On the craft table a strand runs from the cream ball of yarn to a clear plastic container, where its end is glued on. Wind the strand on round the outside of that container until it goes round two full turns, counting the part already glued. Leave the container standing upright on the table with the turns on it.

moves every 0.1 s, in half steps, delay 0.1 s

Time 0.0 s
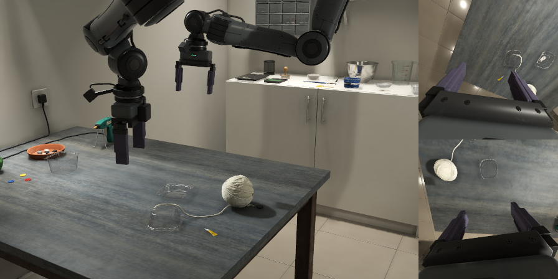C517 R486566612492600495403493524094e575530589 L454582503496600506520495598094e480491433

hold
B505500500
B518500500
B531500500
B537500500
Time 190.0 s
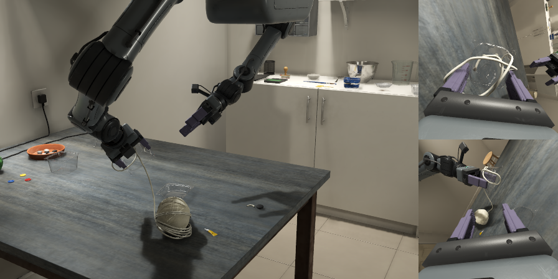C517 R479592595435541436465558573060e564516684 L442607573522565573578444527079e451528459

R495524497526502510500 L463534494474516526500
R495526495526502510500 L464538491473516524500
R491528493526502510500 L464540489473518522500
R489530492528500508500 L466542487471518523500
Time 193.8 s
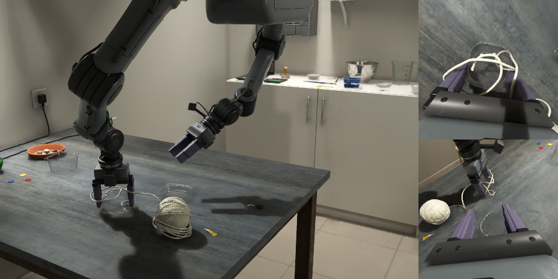C517 R471612588425557467460500591060e553534669 L427642565499599513600500503086e440536491

hold
L500496500
L500492500
L498486500
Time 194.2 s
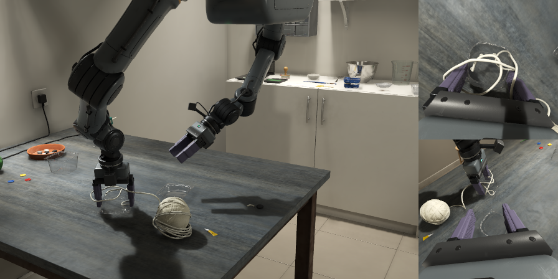C517 R471612588425557467460500591060e553534669 L427642565499599513600500503086e440536491

L498482500498500500500
L500476500496500501500
L500472500496502501500
L500468500494502499500
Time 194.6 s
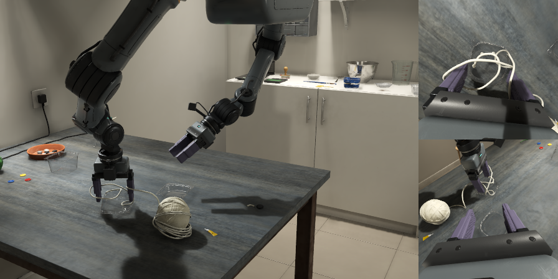C517 R471612588425557467460500591060e553534669 L427637565499599511600501503086e439535490

L500466500492502499500
L500466502492502499500
L500464500492502499500
L500466500492502499500
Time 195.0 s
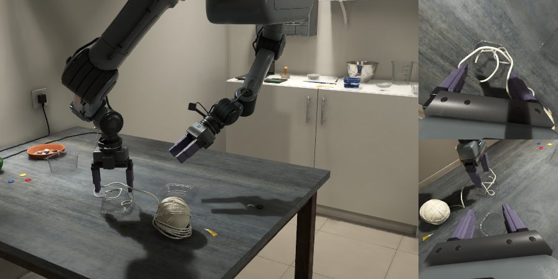C517 R471612588425557467460500591060e553534669 L427628565499600505600501501086e437533492

L500470500492502499500
L500478500494502499500
L500486500
hold
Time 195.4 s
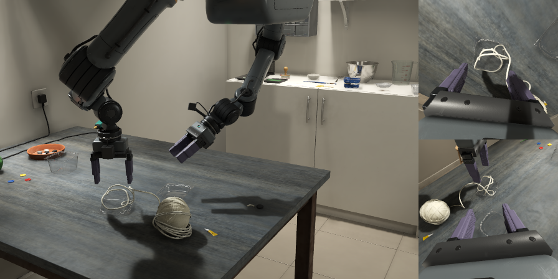C517 R470612588425557467460500591060e553534669 L426623565500600501600500499086e435532494

L500498500
hold
hold
hold
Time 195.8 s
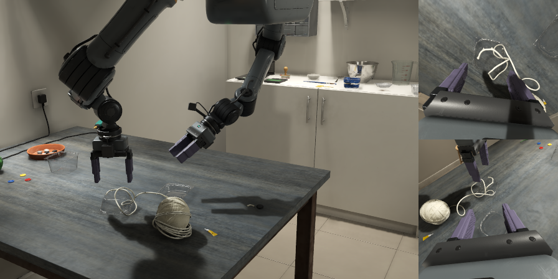C517 R471612588425557467460500591060e553534669 L426623565500600501600500500086e435532494

hold
hold
hold
hold
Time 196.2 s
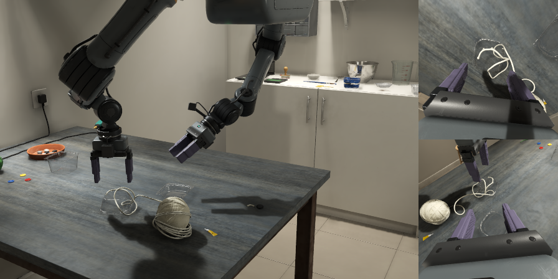C517 R471612588425557467460500591060e553534669 L426623565500600501600500500086e435532494

hold
hold
hold
hold
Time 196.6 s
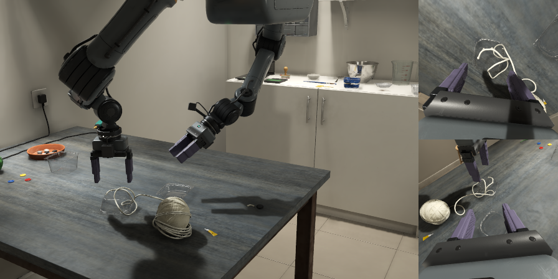C517 R471612588425557467460500591060e553534669 L426623565500600501600500500086e435532494

hold
L503502493504494501460
L506504485507488503460
L510510472511482504460
L511512470517476507500
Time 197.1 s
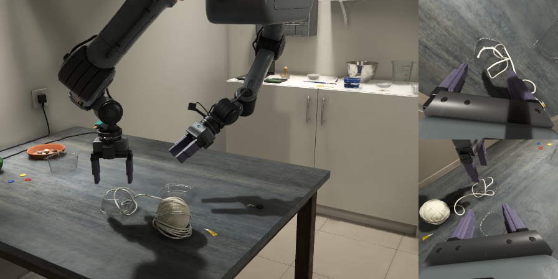C517 R471612588425557467460500591060e553534669 L427624563498600504600502506086e437532487

L513514470519474507500
L512516472519474505460
L509516478519474505460
L507518481519474505470
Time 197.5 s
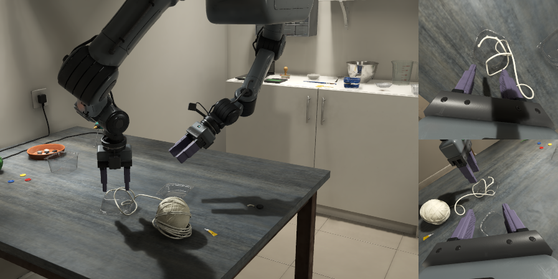C517 R471612588425557467460500591060e553534669 L430627557492599515597504524046e441531475

L507520483521474505500e533494450
L506520485521476503500
L506522487521476503500
L503522491523476503500
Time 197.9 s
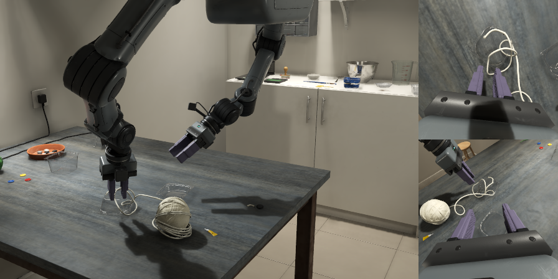C517 R471612588425557467460500591060e553534669 L431631553484594529589501545016e449529463

L503518493518480501500
L501514496512486500500
hold
L500502500
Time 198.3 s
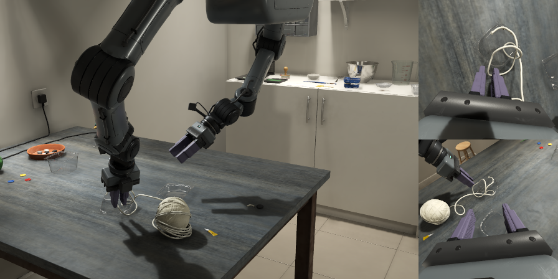C517 R471612588425557467460500591060e553534669 L432635552479590537583496556016e452530461

hold
hold
L497508507
L492516513
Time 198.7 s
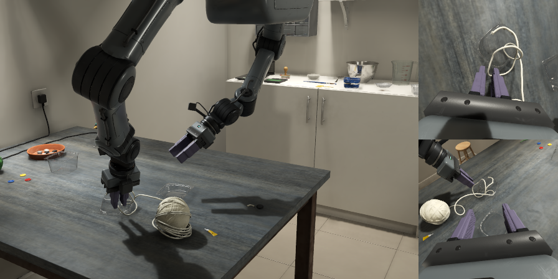C517 R471612588425557467460500591060e553534669 L432635552479590537583496556016e452530461

L494518513
L495516509
hold
hold
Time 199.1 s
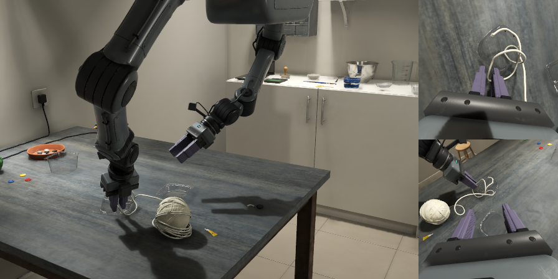C517 R471612588425557467460500591060e553534669 L430639554479590537583496556016e453532464

L500500500500500500497
hold
hold
hold
L500500500500500500497
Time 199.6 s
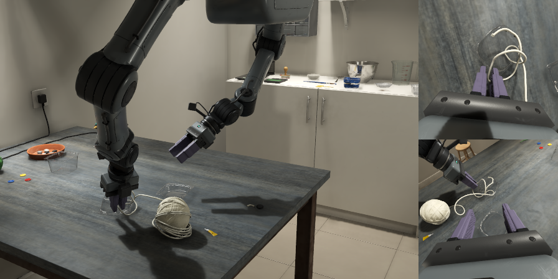C517 R471612588425557467460500591060e553534669 L430639554479590537583496556013e453532464

hold
L502500500500500500497
hold
L500500500500500500497
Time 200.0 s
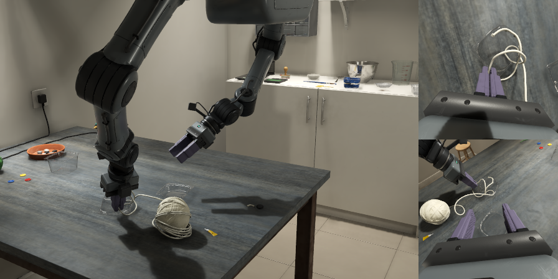C517 R470612588425557467460500591060e553534669 L431639554479590537583496556005e453532464

hold
hold
hold
L493502497500494498500
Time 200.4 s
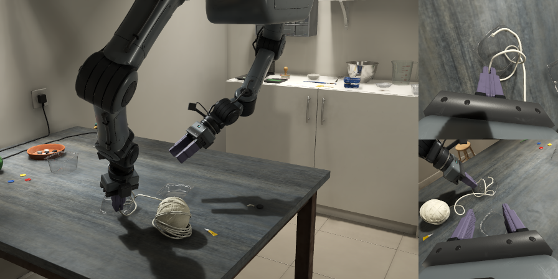C517 R471612588425557467460500591060e553534669 L430639554479590537583496556003e453532464

L485502496497490496508
L475504498493486495500
L464504502491486491500
L458502505489496492508
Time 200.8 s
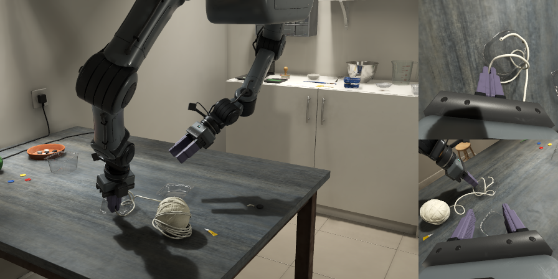C517 R471612588425557467460500591060e553534669 L425640554480593532577495564003e451533467

L459500508489508494500
L465498512491518495500
L472496515493524497500
L478494516495528497500
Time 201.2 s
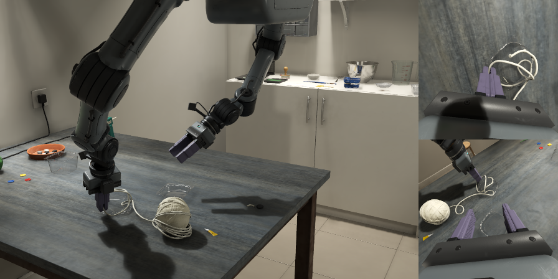C517 R470612588425557467460500591060e553534669 L417640556487595527584496555003e446533474

L484494515496530499500
L488496512496526501500
L494498511498520500500
L497500505500512498500
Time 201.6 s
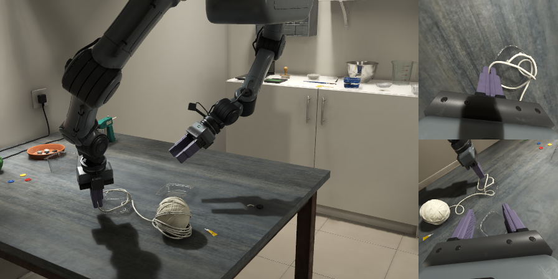C517 R470612588425557467460500591060e553534669 L415639559492596527592497539003e442533478

hold
L500500500500500500500
hold
hold
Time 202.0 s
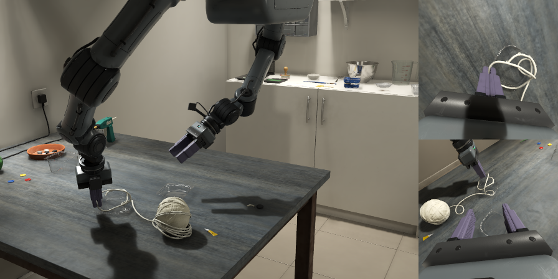C517 R471612588425557467460500591060e553534669 L414639559494596527593496536003e441532479

hold
hold
hold
hold
